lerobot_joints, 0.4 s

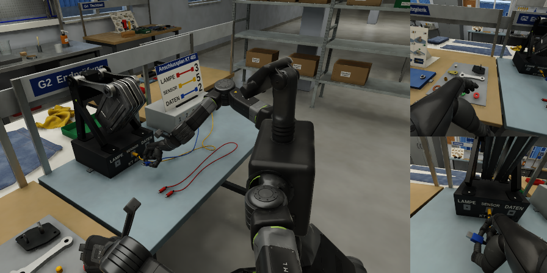R joints 105 39 -109 115 -136 66 -49, 542 -89 60, 25 43 -87, 87 -49 1, 4, tips 17 33 106, 18 59 108, 7 45 62, -10 43 56, -22 42 51. L joints 90 107 -75 121 -66 48 -147, 380 371 171, 11 -64 -76, -98 -17 0, 96, tips 15 12 123, 21 -106 124, 4 -106 125, -13 -107 122, -28 -104 102. Torso joints 239. Base. Camera 20 753 757, 27 -82 -50, -95 -31 0
{"right_j1.pos": 105.2, "right_j2.pos": 38.5, "right_j3.pos": -108.7, "right_j4.pos": 115.1, "right_j5.pos": -136.5, "right_j6.pos": 66.5, "right_j7.pos": -48.7, "right_grip.pos": 4, "right_thumb_x.pos": 17.4, "right_thumb_y.pos": 33.1, "right_thumb_z.pos": 106.3, "right_index_x.pos": 18.4, "right_index_y.pos": 59.0, "right_index_z.pos": 108.2, "right_middle_x.pos": 6.5, "right_middle_y.pos": 45.1, "right_middle_z.pos": 62.5, "right_ring_x.pos": -10.0, "right_ring_y.pos": 43.0, "right_ring_z.pos": 55.8, "right_little_x.pos": -21.7, "right_little_y.pos": 41.5, "right_little_z.pos": 50.7, "left_j1.pos": 89.6, "left_j2.pos": 107.3, "left_j3.pos": -74.7, "left_j4.pos": 121.0, "left_j5.pos": -66.1, "left_j6.pos": 47.7, "left_j7.pos": -147.4, "left_grip.pos": 100, "left_thumb_x.pos": 15.1, "left_thumb_y.pos": 12.0, "left_thumb_z.pos": 123.1, "left_index_x.pos": 21.1, "left_index_y.pos": -105.7, "left_index_z.pos": 124.2, "left_middle_x.pos": 4.0, "left_middle_y.pos": -106.2, "left_middle_z.pos": 125.3, "left_ring_x.pos": -12.5, "left_ring_y.pos": -106.9, "left_ring_z.pos": 121.5, "left_little_x.pos": -28.2, "left_little_y.pos": -104.4, "left_little_z.pos": 102.2, "t1.pos": 239.1, "forward.pos": 0.0, "left.pos": 0.0, "turn_left.pos": 0.0}

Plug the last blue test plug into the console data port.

{"right_j1.pos": 104.7, "right_j2.pos": 36.8, "right_j3.pos": -106.5, "right_j4.pos": 117.9, "right_j5.pos": -135.6, "right_j6.pos": 88.8, "right_j7.pos": -27.7, "right_grip.pos": 0, "right_thumb_x.pos": 18.7, "right_thumb_y.pos": 42.1, "right_thumb_z.pos": 101.1, "right_index_x.pos": 20.0, "right_index_y.pos": 48.9, "right_index_z.pos": 102.2, "right_middle_x.pos": 6.5, "right_middle_y.pos": 45.1, "right_middle_z.pos": 62.4, "right_ring_x.pos": -10.1, "right_ring_y.pos": 43.5, "right_ring_z.pos": 55.6, "right_little_x.pos": -21.0, "right_little_y.pos": 40.7, "right_little_z.pos": 51.3, "left_j1.pos": 89.6, "left_j2.pos": 107.3, "left_j3.pos": -74.7, "left_j4.pos": 121.0, "left_j5.pos": -66.1, "left_j6.pos": 47.7, "left_j7.pos": -147.4, "left_grip.pos": 100, "left_thumb_x.pos": 15.0, "left_thumb_y.pos": 12.0, "left_thumb_z.pos": 123.1, "left_index_x.pos": 21.1, "left_index_y.pos": -105.6, "left_index_z.pos": 124.2, "left_middle_x.pos": 3.9, "left_middle_y.pos": -106.2, "left_middle_z.pos": 125.3, "left_ring_x.pos": -12.6, "left_ring_y.pos": -106.9, "left_ring_z.pos": 121.5, "left_little_x.pos": -28.2, "left_little_y.pos": -104.4, "left_little_z.pos": 102.2, "t1.pos": 239.1, "forward.pos": 0.1, "left.pos": 0.0, "turn_left.pos": 0.0}
